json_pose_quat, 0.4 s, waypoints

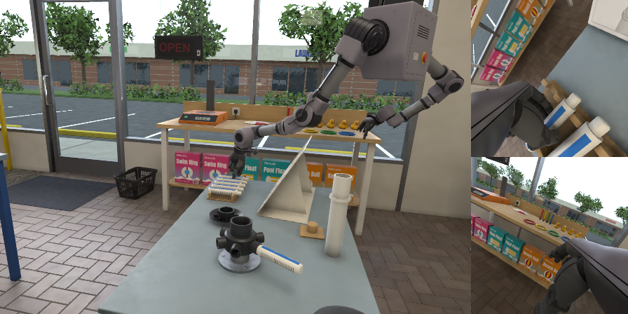R 322 -526 213, 38 0 -93, 65 -71 27, 96, tips 15 -12 123, 26 105 124, 5 106 125, -16 106 122, -40 102 103. L 531 350 35, 0 47 -88, -53 75 39, 24, tips 15 -26 125, 22 -64 126, 5 -65 126, -11 -40 66, -27 -38 59. Base. Camera -496 1306 497, 71 -66 -25, -67 -74 4
{"right": {"position": [0.322, -0.526, 0.213], "rotation": [0.073, 0.908, 0.373, 0.179], "gripper": 0.096, "thumb": [0.015, -0.012, 0.123], "index": [0.026, 0.105, 0.124], "middle": [0.005, 0.106, 0.125], "ring": [-0.016, 0.106, 0.122], "little": [-0.040, 0.102, 0.103]}, "left": {"position": [0.531, 0.350, 0.035], "rotation": [0.069, -0.270, 0.932, 0.231], "gripper": 0.024, "thumb": [0.015, -0.026, 0.125], "index": [0.022, -0.064, 0.126], "middle": [0.005, -0.065, 0.126], "ring": [-0.011, -0.040, 0.066], "little": [-0.027, -0.038, 0.059]}, "base": [0.000, 0.000, 0.000]}

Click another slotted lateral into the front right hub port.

{"right": {"position": [0.322, -0.525, 0.213]}, "left": {"position": [0.530, 0.350, 0.036], "gripper": 0.005, "thumb": [0.019, -0.059, 0.112], "index": [0.021, -0.050, 0.120], "middle": [0.005, -0.050, 0.119], "ring": [-0.011, -0.040, 0.063], "little": [-0.027, -0.038, 0.056]}}
